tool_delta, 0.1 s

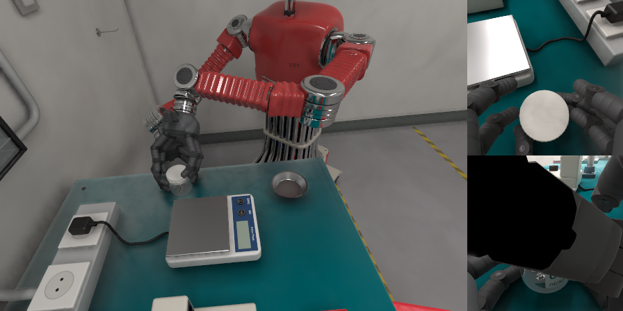R -182 497 458, 38 26 -89, -92 0 -40, 50, tips 19 -33 146, 18 33 146, -18 34 146, -18 -33 146. L -183 445 447, -21 67 -71, -96 0 29, 59, tips 18 37 147, 18 -38 147, -18 -37 147, -18 38 147. Camera 525, -5 67 74, 100 7 0

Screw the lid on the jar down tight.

R499500500500500500485t500524492i502466488m502464487r502534488 L499500501500500500490t500496500i500503500m500503500r500497500
